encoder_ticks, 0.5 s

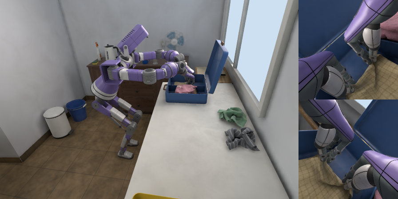R joints 127 20 -91 76 73 -57 36, 663 16 41, -3 5 -100, 90 44 0, 0, tips 14 45 125, 22 55 127, 4 57 124, -12 48 121. L joints 123 37 -85 85 70 -60 36, 662 103 40, -2 -5 -100, -95 31 0, 0, tips 15 -39 124, 22 -52 126, 5 -51 124, -12 -47 122. Torso joints 282. Base. Camera 673 -1375 690, -23 84 -49, 97 22 -7
3489,2277,1013,2907,2884,1400,2456,0,14,45,125,22,55,127,4,57,124,-12,48,121,3445,2465,1081,3018,2843,1361,2452,0,15,-39,124,22,-52,126,5,-51,124,-12,-47,122,282,0,0,2048

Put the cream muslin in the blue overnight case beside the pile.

3478,2266,1014,2877,2884,1412,2436,0,21,84,104,18,28,115,4,47,120,-12,47,121,3435,2451,1081,2984,2842,1375,2434,0,20,-74,105,18,-27,114,5,-43,120,-12,-47,122,282,0,0,2048
